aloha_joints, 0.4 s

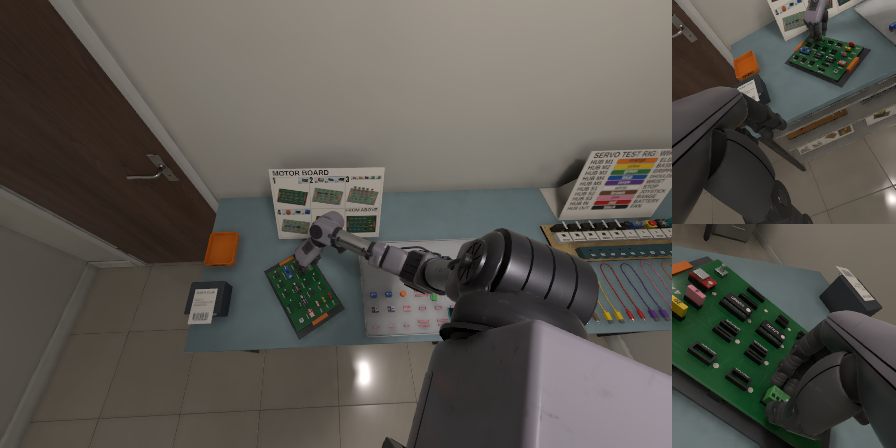R joints 3 20 80 57 -70 -74, 418 -308 47, 1 4 -100, 47 88 4, 13, tips 15 33 124, 22 62 126, 5 60 126, -12 43 56, -28 40 51. L joints 4 47 139 74 -100 -6, 346 280 370, -23 8 -97, -55 81 20, 96, tips 15 12 123, 26 -105 124, 5 -106 125, -16 -106 122, -40 -102 103. Torso joints 660. Base. Head -64 60. Camera 189 -60 936, 22 -45 -87, -90 -44 0
[0.062, 0.816, 2.430, 1.296, -1.746, -0.099, 1.00, 0.015, 0.012, 0.123, 0.026, -0.105, 0.124, 0.005, -0.106, 0.125, -0.016, -0.106, 0.122, -0.040, -0.102, 0.103, 0.047, 0.341, 1.401, 1.001, -1.220, -1.292, 0.13, 0.015, 0.033, 0.124, 0.022, 0.062, 0.126, 0.005, 0.060, 0.126, -0.012, 0.043, 0.056, -0.028, 0.040, 0.051, 0.660, 0.000, 0.000, 0.000, -1.118, 1.049]

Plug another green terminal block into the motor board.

[0.060, 0.816, 2.431, 1.296, -1.745, -0.098, 1.00, 0.015, 0.012, 0.123, 0.026, -0.105, 0.124, 0.005, -0.106, 0.125, -0.016, -0.106, 0.122, -0.040, -0.102, 0.103, -0.032, 0.418, 1.555, 1.067, -1.274, -1.247, 0.27, 0.015, 0.026, 0.124, 0.023, 0.068, 0.126, 0.005, 0.067, 0.126, -0.012, 0.042, 0.061, -0.028, 0.039, 0.055, 0.660, 0.000, 0.000, 0.000, -1.117, 1.049]
